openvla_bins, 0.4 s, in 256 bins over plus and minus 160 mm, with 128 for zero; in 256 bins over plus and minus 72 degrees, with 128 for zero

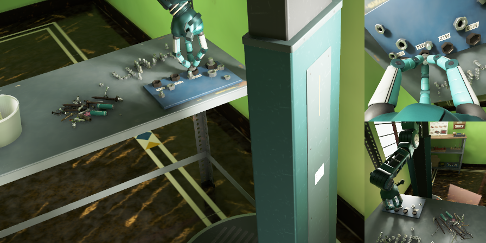R 26 -179 1789, 12 83 54, -90 -14 41, 10, tips 0 -13 153, 12 7 153, -12 7 153. Base. Camera 1566, -12 -84 -54

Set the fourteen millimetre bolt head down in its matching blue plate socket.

129 131 131 128 128 128 0 128 128 127 127 128 127 129 128 128 128 128 128
